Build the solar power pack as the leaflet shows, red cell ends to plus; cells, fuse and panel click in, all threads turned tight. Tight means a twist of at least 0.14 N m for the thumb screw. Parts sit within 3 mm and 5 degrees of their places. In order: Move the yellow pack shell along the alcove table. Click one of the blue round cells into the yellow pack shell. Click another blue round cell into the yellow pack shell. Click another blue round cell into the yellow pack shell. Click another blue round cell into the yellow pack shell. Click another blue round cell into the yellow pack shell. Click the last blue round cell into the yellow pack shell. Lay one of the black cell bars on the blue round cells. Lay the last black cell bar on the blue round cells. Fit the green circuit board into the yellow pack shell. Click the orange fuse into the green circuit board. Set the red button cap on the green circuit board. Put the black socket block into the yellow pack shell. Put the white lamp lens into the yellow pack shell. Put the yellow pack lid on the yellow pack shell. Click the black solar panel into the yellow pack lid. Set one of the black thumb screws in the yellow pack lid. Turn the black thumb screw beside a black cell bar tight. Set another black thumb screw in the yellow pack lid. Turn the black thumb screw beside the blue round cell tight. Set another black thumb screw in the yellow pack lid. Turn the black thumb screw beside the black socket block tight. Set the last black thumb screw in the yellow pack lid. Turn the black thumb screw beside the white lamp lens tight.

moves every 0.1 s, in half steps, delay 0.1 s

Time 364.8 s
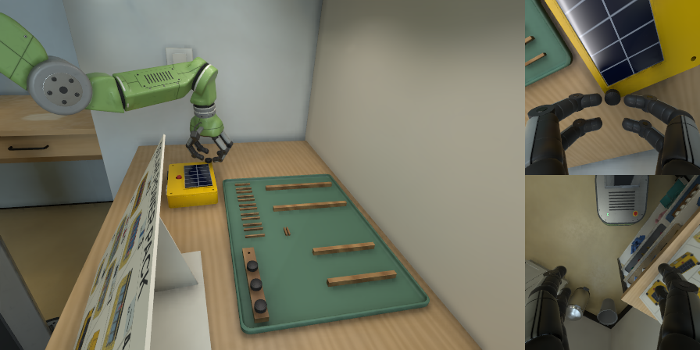C528 R385540270500600500569500572126t518426647i518574647m482574647r482426647e320506299 L464593453504599515403500526027t518521631i518479631m482479630r482521630e404528393

L482498497500386500500
L482498493500386500500
L484498491500398500500
L488498490500414500500
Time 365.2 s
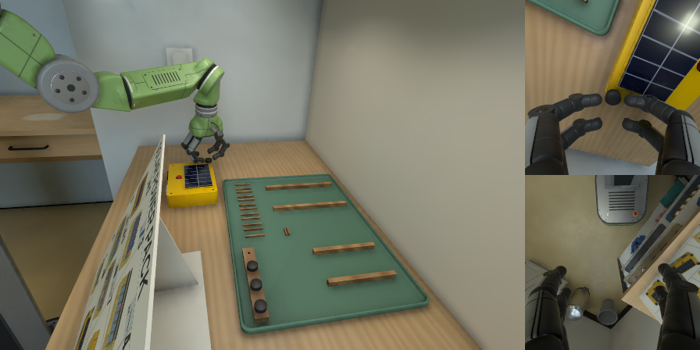C528 R385540270500600500569500572126t518426647i518574647m482574647r482426647e320506299 L460593453491599512422500438027t518521631i518479631m482479630r482521630e406527395

L490498492500434500500
L494498494500454500500
L496498496500474500500
L498500498500490500500
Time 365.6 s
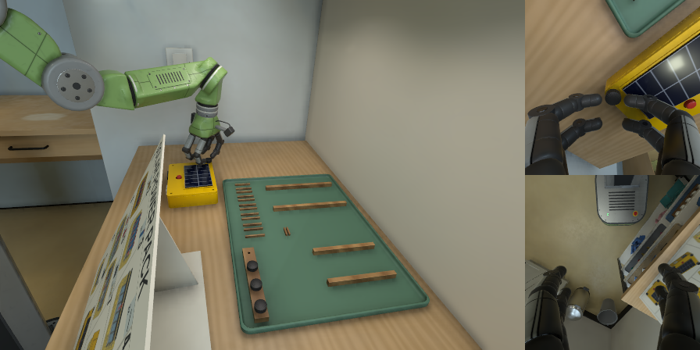C528 R385540270500600500569500572126t518426647i518574647m482574647r482426647e320506299 L459593451486599507455500410027t518521631i518479631m482479630r482521630e408526397

hold
L498498500
hold
L496498500500500500500t500494500i500506500m500505500r500495500
Lt500489500i500511500m500511500r500489500
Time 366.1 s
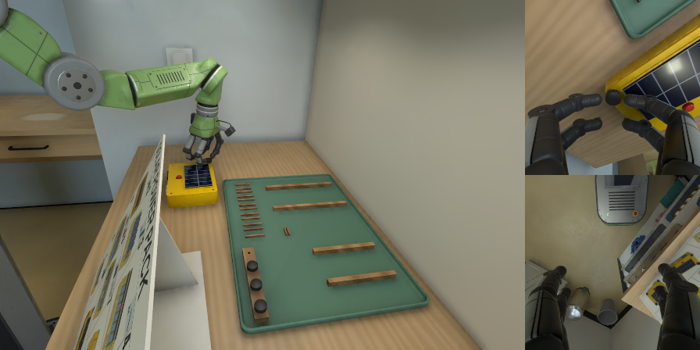C528 R385540270500600500569500572126t518426647i518574647m482574647r482426647e320506299 L459593451486599507457500410026t518521631i518479631m482479630r482521630e408526397

Lt500498499i500503499m500503499r500497499
Lt500498498i500505497m500505497r500495497
Lt500495495i500509493m500506495r500494495
Lm500507496r500493496
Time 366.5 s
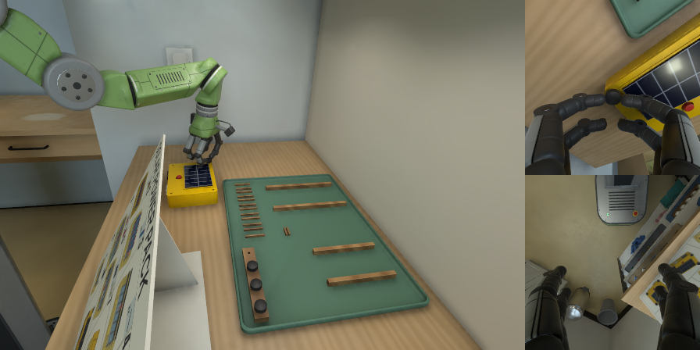C528 R385540270500600500569500572126t518426647i518574647m482574647r482426647e320506299 L458593451486599507457500410017t518517630i518484630m482486629r482514629e408526397

L502498502500524500500t500493497i500511495m500507497r500493497
L506496508500568500500t500492498r500495499
L510496510500600500500i500511496m500503500
L512498510500610500500t500492497i500511495
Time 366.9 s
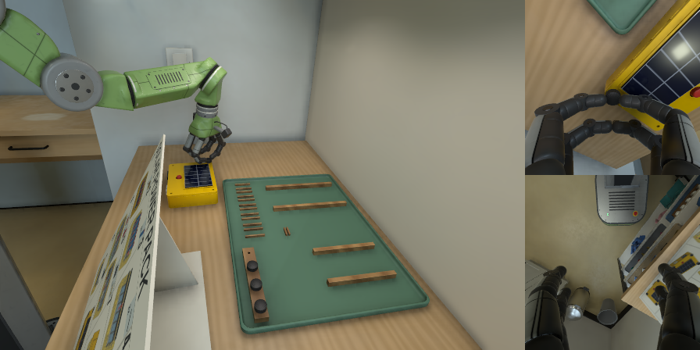C528 R385540270500600500569500572126t518426647i518574647m482574647r482426647e320506299 L459593452488599511431500427015t518515630i518484630m482493625r482507626e408527396

L514500507500612500500
L514500505500612500500
L514500501500612500500
L514500497500612498500
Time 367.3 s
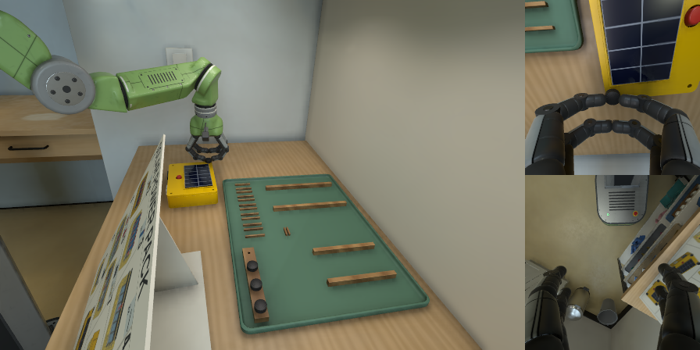C528 R385540270500600500569500572126t518426647i518574647m482574647r482426647e320506299 L463593454500599516400500501015t518515630i518484630m482493626r482507626e405528394

L512500493500612498500
L510500490500612500500
L508500488500612500500
L505500486500612500500
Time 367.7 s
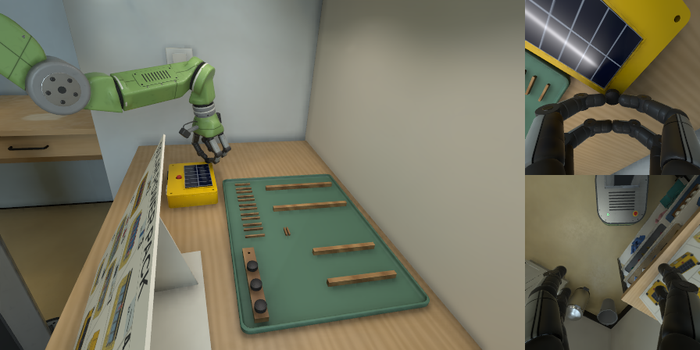C528 R385540270500600500569500572126t518426647i518574647m482574647r482426647e320506299 L466593452510599512425500567015t518515630i518484631m482493626r482507626e403528393

L503500484500612500500
L499500482500614500500
L495500484500612498500
L493500484498612500500
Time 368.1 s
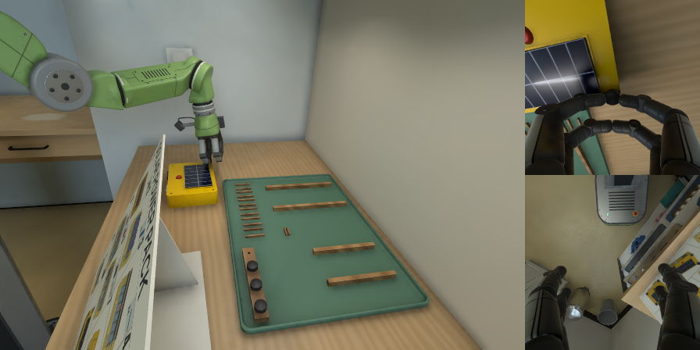C528 R385540270500600500569500572126t518426647i518574647m482574647r482426647e320506299 L468593448515599499508500600015t518515630i518484631m482493626r482507626e403527395

L489500486500612500500
L487500487500612500500
L482500491500612500500
L482498493500612500500
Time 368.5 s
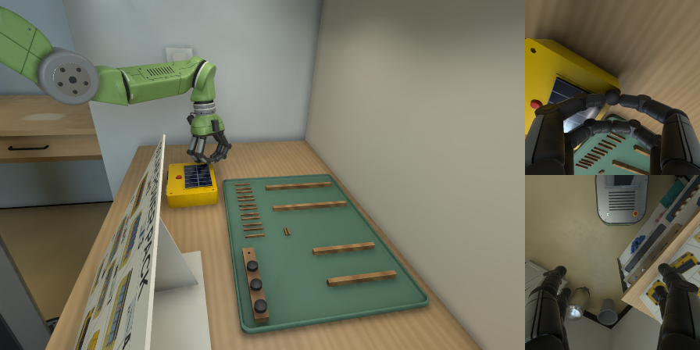C528 R385540270500600500569500572126t518426647i518574647m482574647r482426647e320506299 L466593445509599488578500562015t518515630i518484631m482493626r482507626e405524398

L480498497500612500500
L480500501498614500500
L480500505500612500500
L480498507500612500500
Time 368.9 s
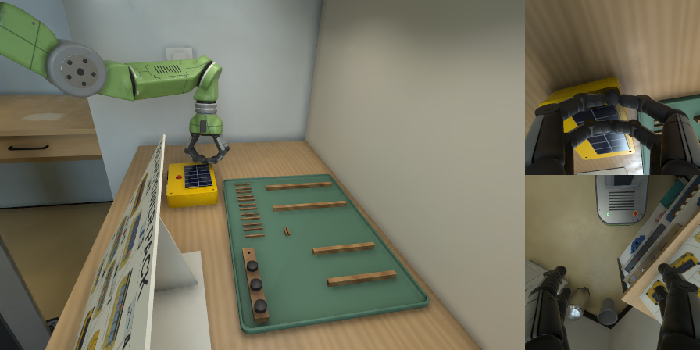C528 R385540270500600500569500572126t518426647i518574647m482574647r482426647e320506299 L463593444499599484600500495015t518515630i518484631m482493626r482507626e408521400

L482498511500612500500
L485500513500612500500
L487500515502604500500
L491498514502590500500
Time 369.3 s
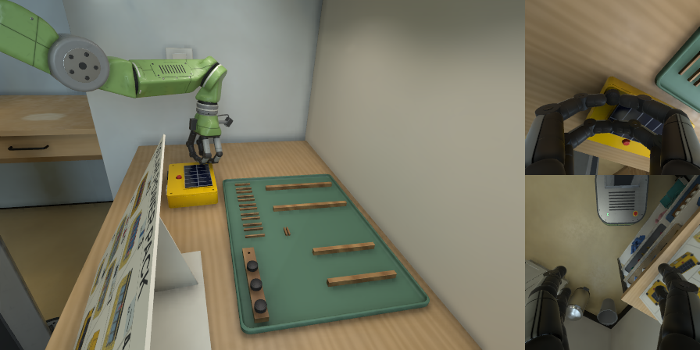C528 R385540270500600500569500572126t518426647i518574647m482574647r482426647e320506299 L459593446488599491557499418015t518515630i518484631m482493626r482507626e410518401

L494498512500572502500
L496498510500550502500
L498500506500530500500
hold
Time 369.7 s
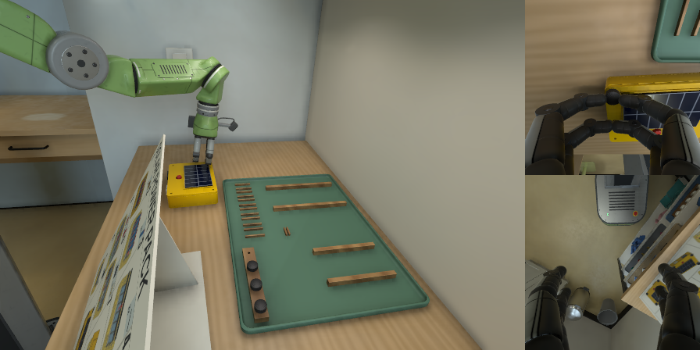C528 R386540270500600500569500572126t518426647i518574647m482574647r482426647e320506299 L458593448484599497513500401015t518515630i518484631m482493626r482507626e411517400

hold
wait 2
L498498502500500500500t500496498i500506497m500501500r500499500
Lt500500501i500501500m500501500r500499500
Lt500501500i500499500m500499500r500501500
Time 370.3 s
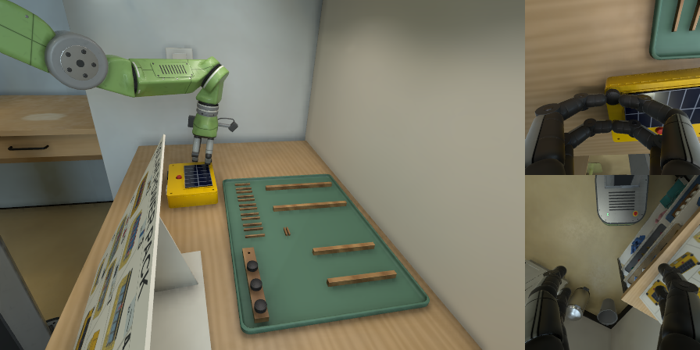C528 R385540270500600500569500572126t518426647i518574647m482574647r482426647e320506299 L458593448485599498510500400015t518515630i518484631m482493626r482507626e411517400

Lt500501500i500498500m500498500r500502500
L498500500t500502499i500498500m500497500r500503500
Lt500502499i500497500m500497500r500503500
Lt500506500i500494500m500490502r500510502
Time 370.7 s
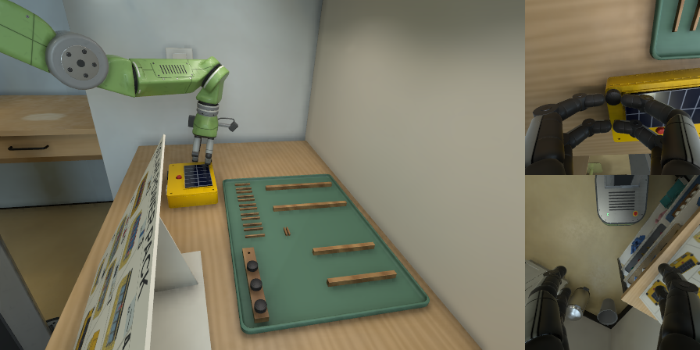C528 R385540270500600500569500572126t518426647i518574647m482574647r482426647e320506299 L458593448484599498510500400020t518518631i518482631m482491626r482509627e411517400

Li500497500m500490503r500510503
Lt500502500i500498500m500491503r500509503
Lm500495502r500505502
Lm500497501r500503501
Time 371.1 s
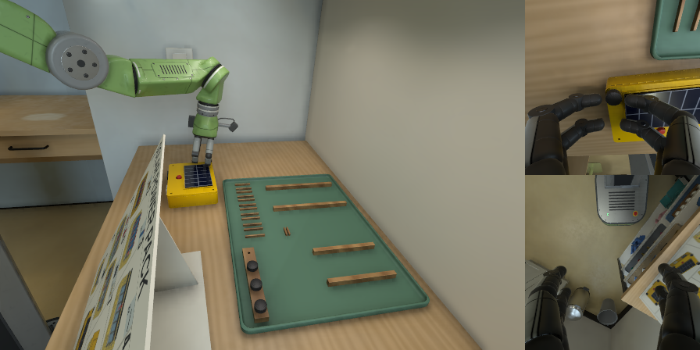C528 R385540270500600500569500572126t518426647i518574647m482574647r482426647e320506299 L458593448484599498510500400028t518523631i518479631m482481629r482519629e411517400

Lm500498501
L500498496500476500500
L502498490500432500500
L505496486500398500500
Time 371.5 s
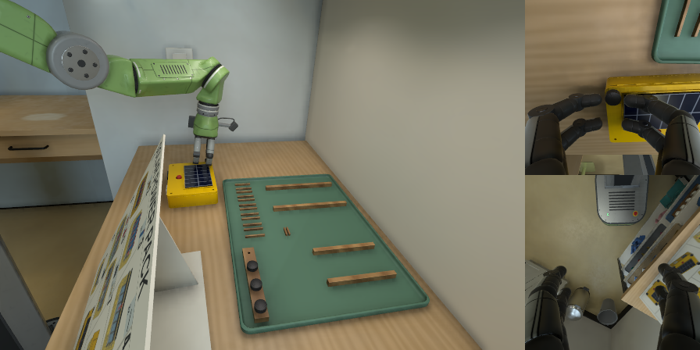C528 R385540270500600500569500572126t518426647i518574647m482574647r482426647e320506299 L458593448485599496523500403027t518522630i518479631m482479630r482521630e411517400

L507496486500388500500
L508498488500388500500
L510498490500386500500
L512498493500386500500
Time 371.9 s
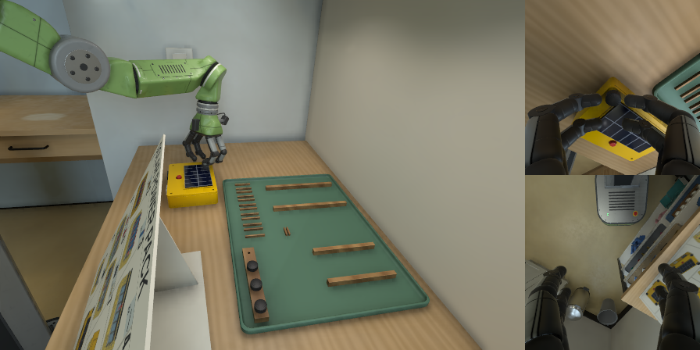C528 R385540270500600500569500572126t518426647i518574647m482574647r482426647e320506299 L461593445492599486586500450027t518522630i518479631m482479630r482521630e410519401

L514498497500388500500
L516498501500386500500
L514500503500386500500
L512500506500388500500
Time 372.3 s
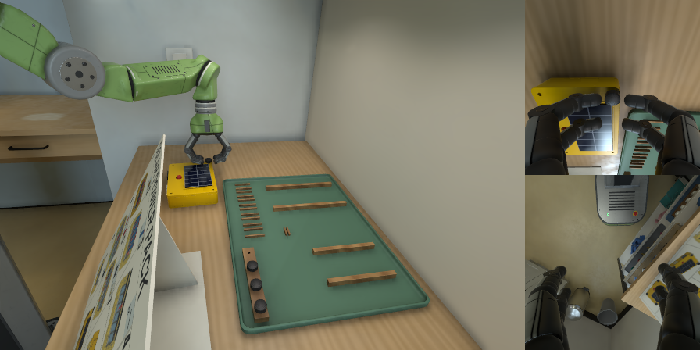C528 R385540270500600500569500572126t518426647i518574647m482574647r482426647e320506299 L464592444503599485598500520027t518522630i518479631m482479630r482521630e408522400

L512498510500388500500
L509498512500386500500
L505500512500386500500
L501498514500386500500
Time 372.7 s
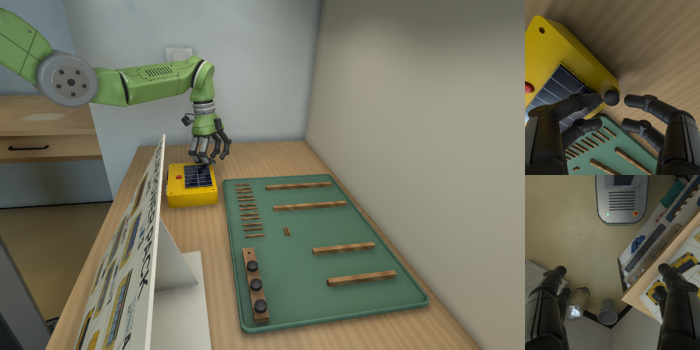C528 R385540270500600500569500572126t518426647i518574647m482574647r482426647e320506299 L467593447514599493543500590027t518522630i518479631m482479630r482521630e405525397

L499498516500386500500
L497498516500388500500
L493500516500386500500
L489500514502386500500
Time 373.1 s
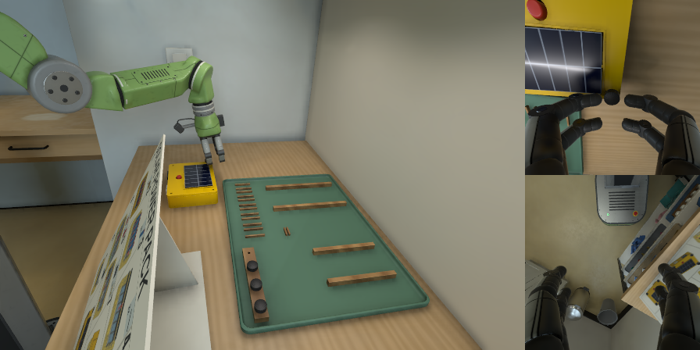C528 R385540270500600500569500572126t518426647i518574647m482574647r482426647e320506299 L467593451514599505462501593027t518522630i518479631m482479630r482521630e403527395

L488498511502386500500
L484498507500386500500
L482498505500386500500
L482498503500388500500
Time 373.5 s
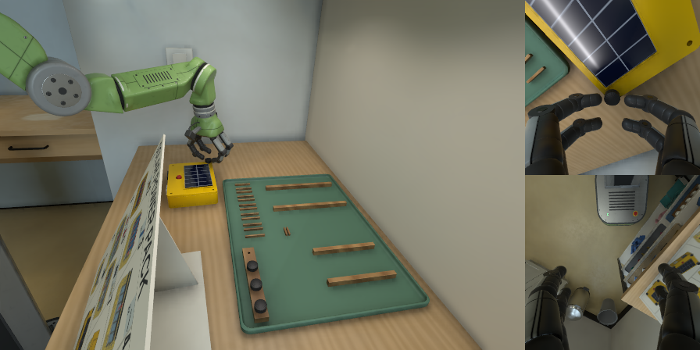C528 R385540270500600500569500572126t518426647i518574647m482574647r482426647e320506299 L465593453507599514410500544027t518522630i518479631m482479630r482521630e403528393

L482498499500388500500
L482498497500386500500
L484498493500386500500
L484498491500396500500
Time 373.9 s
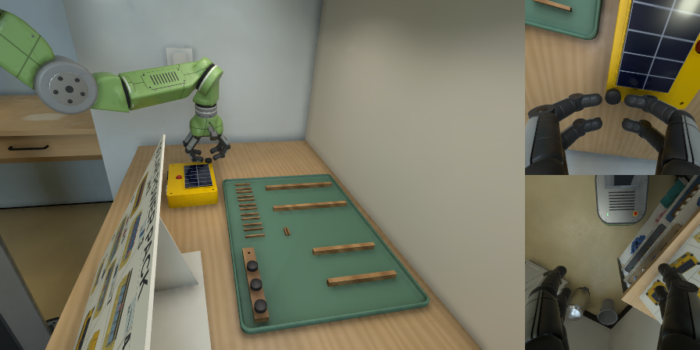C528 R385540270500600500569500572126t518426647i518574647m482574647r482426647e320506299 L461593453493599514412500453027t518522630i518479631m482479630r482521630e406528395

L488498492500414500500
L490498492500434500500
L494498494500454500500
L496498496500474500500
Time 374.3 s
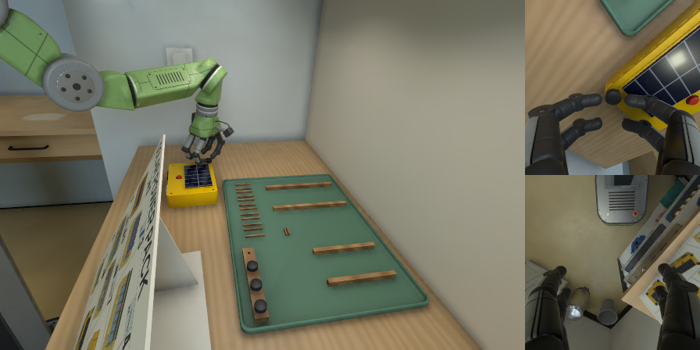C528 R385540270500600500569500572126t518426647i518574647m482574647r482426647e320506299 L459593451486599508452500412027t518522630i518479631m482479630r482521630e408527397

L498498498500490500500
hold
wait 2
Lt500494500i500506499m500505500r500495500
Lt500489500i500511499m500511500r500490500
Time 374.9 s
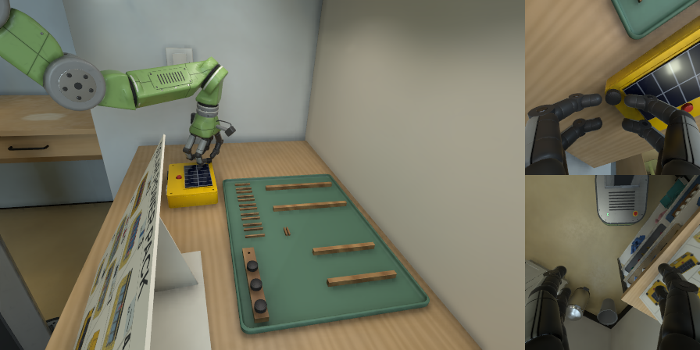C528 R385540270500600500569500572126t518426647i518574647m482574647r482426647e320506299 L459593451486599507459500409027t518522630i518479631m482479630r482521630e409527397

Lt500498500i500503499m500503499r500498500
Lt500498498i500505497m500505497r500496497
Lt500495496i500508494m500506495r500494495
Li500509495m500507496r500492496
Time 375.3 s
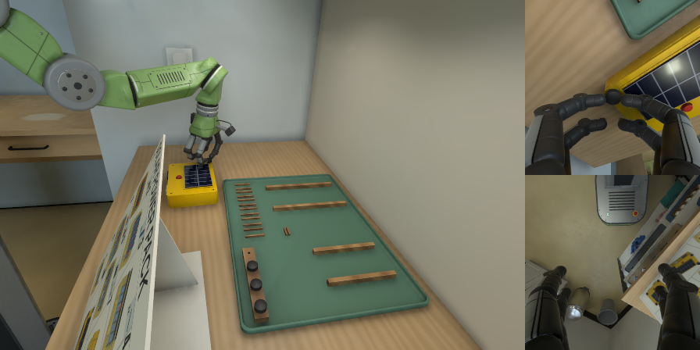C528 R385540270500600500569500572126t518426647i518574647m482574647r482426647e320506299 L459592451486599507459500409017t518517630i518484630m482485629r482516630e409527397

L500498502500524500500t500494498i500508497m500506498
L504498508500568500500t500493498i500509497r500496500
L508500510500600500500t500492497i500511496m500504500r500497500
L510500510500610500500t500491496i500512495m500504499r500496499
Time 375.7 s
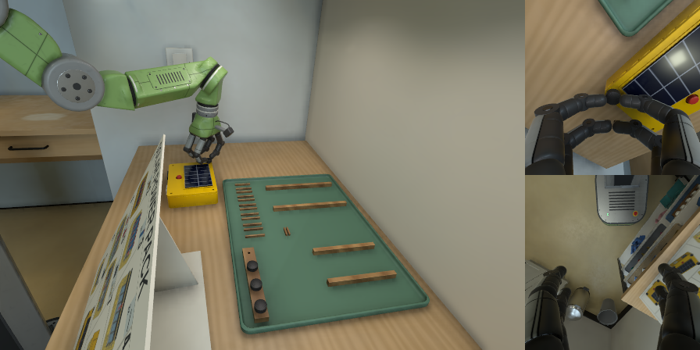C528 R385540270500600500569500572126t518426647i518574647m482574647r482426647e320506299 L459592452487599509440500420015t518516630i518485629m482492626r482508626e408527396

L512500506500612500500
L514502505500612500500
L514502501500612500500
L512502497500612500500
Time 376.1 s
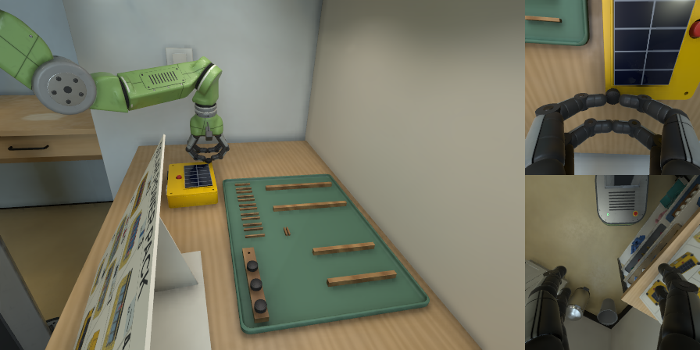C528 R385540270500600500569500572126t518426647i518574647m482574647r482426647e320506299 L463592453498599515401500489014t518515631i518485630m482494626r482507626e405528394

L510502494500614500500
L510502490500614500500
L506502488500612498500
L505502486500612498500
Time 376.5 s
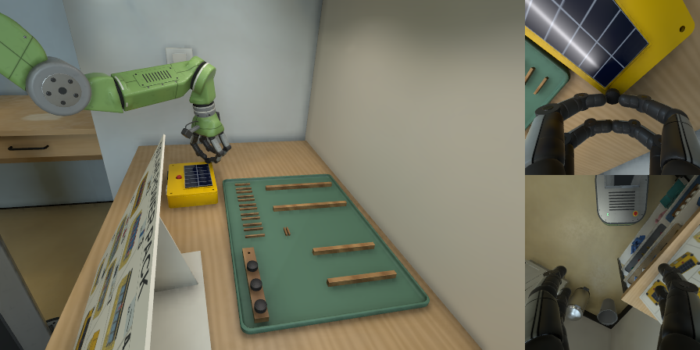C528 R385540270500600500569500572126t518426647i518574647m482574647r482426647e320506299 L466592453508599513418500558014t518515631i518484630m482494626r482507626e403528393

L501502486500612500500
L499502484500612500500
L495502484500612500500
L491502486498612500500
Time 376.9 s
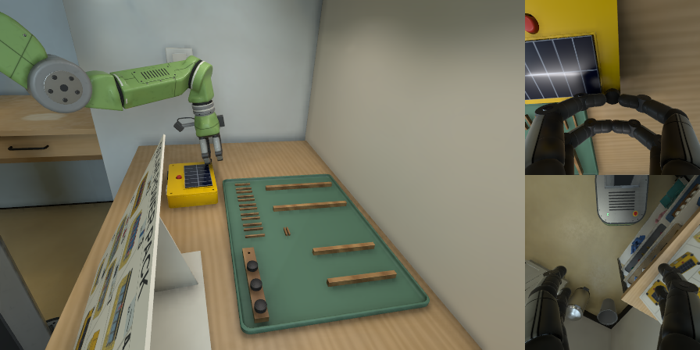C528 R385540270500600500569500572126t518426647i518574647m482574647r482426647e320506299 L468592449515599502487500599014t518515631i518484631m482494626r482507626e403527395

L489502486498612500500
L485502487500614500500
L482502491500614500500
L480502493500612500500
